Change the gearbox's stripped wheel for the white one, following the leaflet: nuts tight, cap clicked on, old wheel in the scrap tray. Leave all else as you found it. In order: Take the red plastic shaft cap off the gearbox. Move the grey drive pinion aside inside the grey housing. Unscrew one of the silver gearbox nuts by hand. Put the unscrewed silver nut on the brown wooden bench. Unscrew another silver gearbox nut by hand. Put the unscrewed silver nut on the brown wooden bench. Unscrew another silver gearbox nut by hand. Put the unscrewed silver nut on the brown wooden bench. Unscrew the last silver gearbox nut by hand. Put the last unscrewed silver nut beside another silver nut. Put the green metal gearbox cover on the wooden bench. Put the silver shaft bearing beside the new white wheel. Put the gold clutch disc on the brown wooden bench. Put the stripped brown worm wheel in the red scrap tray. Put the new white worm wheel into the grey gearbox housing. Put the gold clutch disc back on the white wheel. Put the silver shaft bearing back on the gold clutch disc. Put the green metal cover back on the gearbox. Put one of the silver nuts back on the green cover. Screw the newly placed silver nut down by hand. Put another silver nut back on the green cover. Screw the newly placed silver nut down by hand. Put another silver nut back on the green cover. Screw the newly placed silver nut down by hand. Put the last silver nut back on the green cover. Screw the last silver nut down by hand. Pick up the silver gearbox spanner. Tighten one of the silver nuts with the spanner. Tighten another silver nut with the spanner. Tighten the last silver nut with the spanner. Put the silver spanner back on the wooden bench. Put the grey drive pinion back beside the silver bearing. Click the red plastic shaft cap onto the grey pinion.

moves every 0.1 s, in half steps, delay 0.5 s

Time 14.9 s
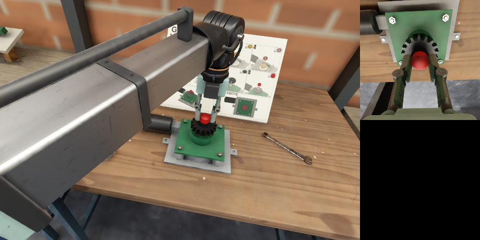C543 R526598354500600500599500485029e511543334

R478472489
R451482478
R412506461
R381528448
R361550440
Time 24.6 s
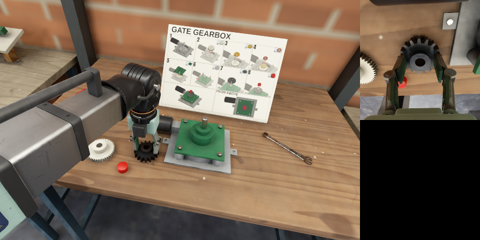C543 R484625345500600500599500485050e473566323

R506408501500532500500
R513378505500554500500
R523356508500574500500
R539344514500594500500
R555344520500610500500
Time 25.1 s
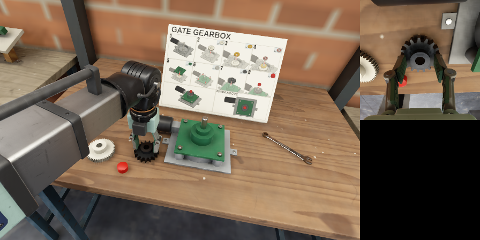C543 R484620345500600500599500483045e473562323

R573350527500626500500
R589360533500638500500
R608380540500646500500
R627404546500652500500
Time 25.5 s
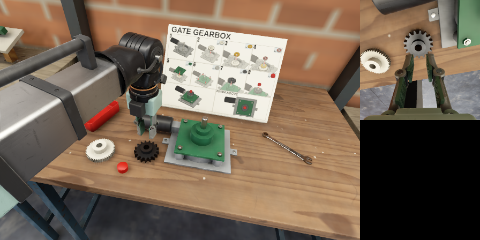C543 R487599346500600500586500450023e476544324

R643444552500656500500
R651486556500656500500
R644534553500654500500
R632576550500648500500
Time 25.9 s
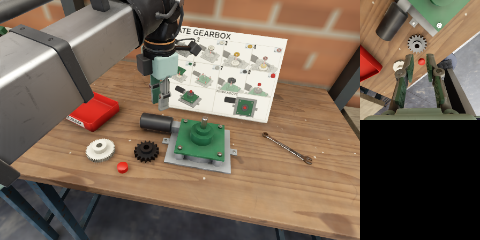C543 R498579350500600500541500409023e488525330

R611612540500640500500
R588636532502632499500
R565652523501618497500
R545656515501604497500
